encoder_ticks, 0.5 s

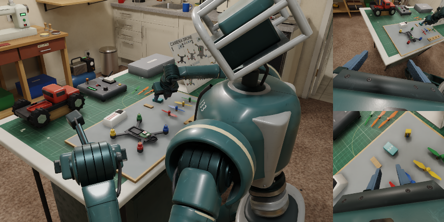R joints 56 70 -60 112 -136 85 80, 494 -418 75, 44 -37 -82, -64 -76 0, 41. L joints -8 57 58 143 -72 90 -2, 303 282 268, 59 -56 -58, -69 -72 -1, 110. Torso joints 326. Base. Camera -73 654 674, 39 -78 -48, -89 -45 1
2686,2842,1360,3322,502,3020,2958,41,1953,2691,2703,3676,1233,3068,2024,110,326,0,0,2048

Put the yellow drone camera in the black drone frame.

2687,2840,1386,3112,502,2974,2929,41,1953,2692,2703,3676,1233,3068,2024,110,326,0,0,2048
